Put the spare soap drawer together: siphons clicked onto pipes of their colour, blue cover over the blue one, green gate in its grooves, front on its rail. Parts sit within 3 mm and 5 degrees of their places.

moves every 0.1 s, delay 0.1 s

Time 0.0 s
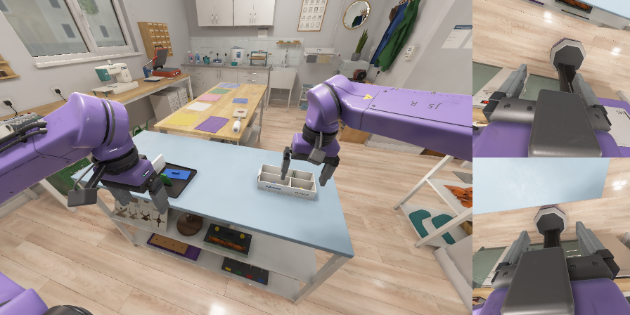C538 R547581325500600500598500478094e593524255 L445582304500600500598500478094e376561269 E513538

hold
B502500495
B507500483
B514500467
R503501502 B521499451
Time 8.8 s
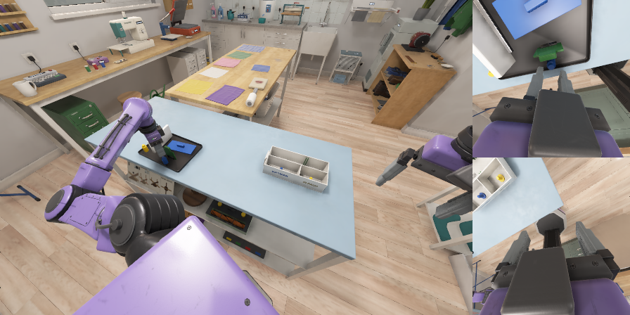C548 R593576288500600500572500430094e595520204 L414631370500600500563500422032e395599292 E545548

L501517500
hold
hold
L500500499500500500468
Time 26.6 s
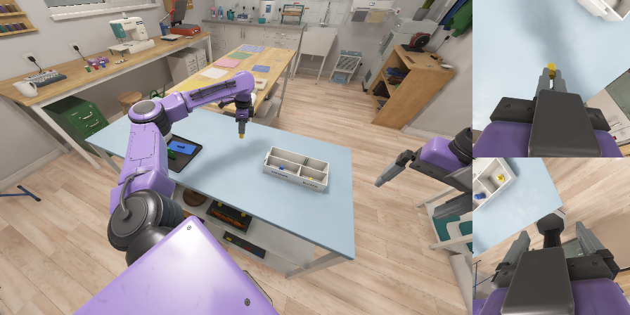C548 R593577288500600500572500430094e595520204 L509616390500600500489500401011e440565343 E545548

L560500470e539495505
L559499468e540495503
L558499467e541496501
L558500465e544495499
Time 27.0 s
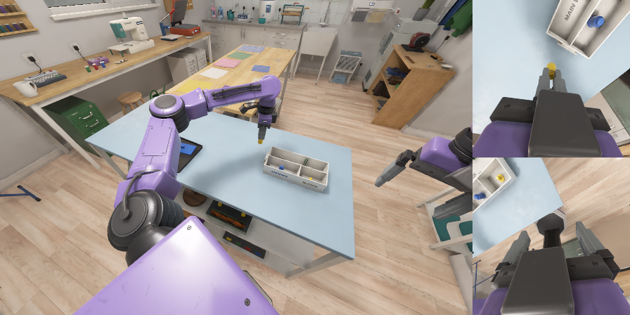C548 R593577288500600500572500430094e595520204 L531615380500600500489500401011e455563345 E545548

L557500463e545496497
L556500461e545496494
L554500460e545497492
L553502459
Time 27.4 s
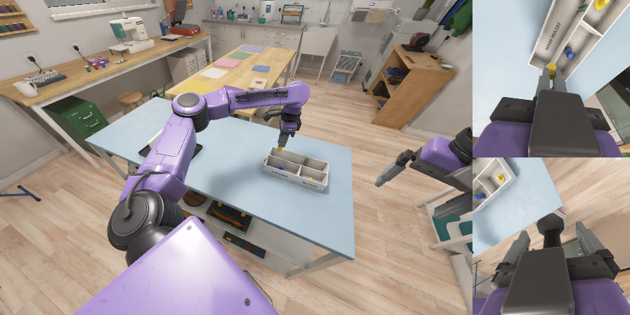C548 R593577288500600500572500430094e595520204 L553615366500600500489500401011e474561343 E545548

L552503458
L551507456
L547509457e543502482
L538513464e534508485
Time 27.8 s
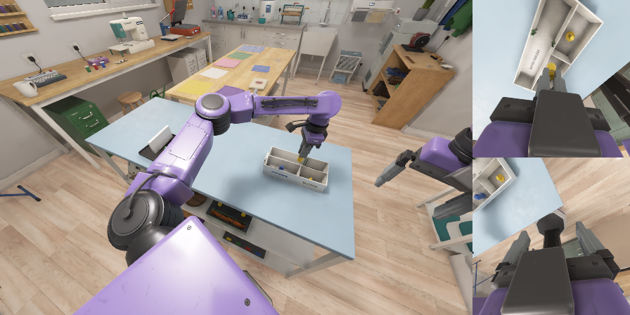C548 R593577288500600500572500430094e595520204 L569617354500600500489500401011e487560340 E545548

L527516474
L515512486
hold
hold
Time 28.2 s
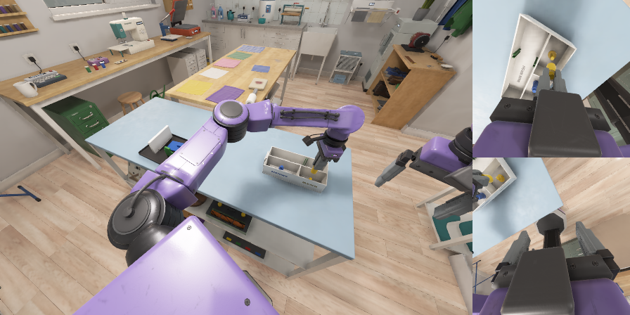C548 R592577288500600500572500430094e595520204 L580622343500600500489500401011e497562335 E545548

L499500500
hold
L500502500
L500509500
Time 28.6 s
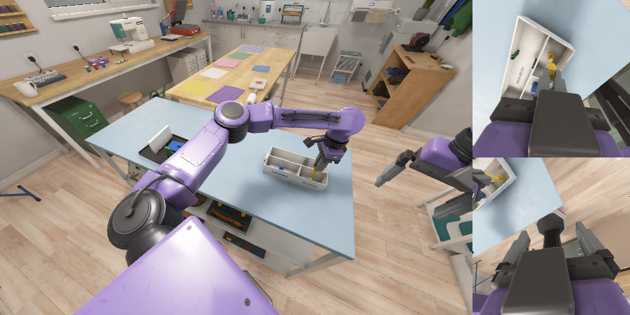C548 R593577288500600500572500430094e595520204 L581622343500600500489500401011e497562335 E545548

L499518500
L499523500
L499523501
L500516500
